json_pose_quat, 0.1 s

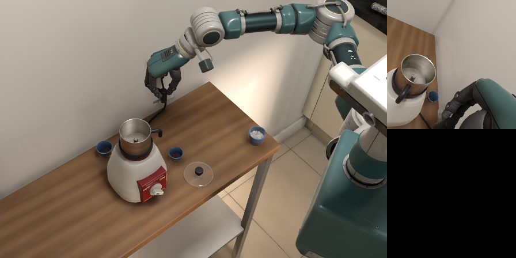R 559 -189 1127, 0 -1 -100, 81 59 -1, 11, tips 15 32 124, 23 57 125, 6 58 125, -9 40 58, -21 39 53. Base. Camera 151 585 2074, 23 -58 -78, -89 -45 6
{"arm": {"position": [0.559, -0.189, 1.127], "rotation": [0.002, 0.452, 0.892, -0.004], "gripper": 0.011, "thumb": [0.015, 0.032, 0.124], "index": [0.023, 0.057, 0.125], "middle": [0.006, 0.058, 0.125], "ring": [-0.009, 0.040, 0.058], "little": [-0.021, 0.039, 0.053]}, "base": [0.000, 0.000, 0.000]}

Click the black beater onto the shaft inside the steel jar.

{"arm": {"position": [0.563, -0.146, 1.148], "rotation": [-0.002, 0.315, 0.949, -0.002], "gripper": 0.000, "thumb": [0.017, 0.048, 0.119], "index": [0.022, 0.049, 0.122], "middle": [0.006, 0.049, 0.122], "ring": [-0.010, 0.041, 0.057], "little": [-0.021, 0.040, 0.052]}}
